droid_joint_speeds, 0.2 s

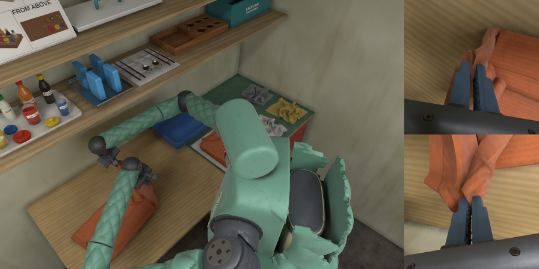R joints 64 48 -75 103 66 -106 -107, 740 -303 232, -10 -28 -95, 33 90 -30, 4. L joints 58 13 -79 110 67 -84 71, 542 -228 226, -12 -31 -95, 32 89 -33, 6. Torso joints 871. Base. Camera 94 573 1440, 15 -69 -71, -98 -21 0

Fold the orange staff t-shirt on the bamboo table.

[0.00, -0.01, 0.00, -0.01, 0.00, -0.01, 0.01, 1.00, 0.00, 0.01, 0.01, 0.02, 0.00, 0.01, 0.00, 0.96, 0.000, 0.000, 0.000, 0.00]
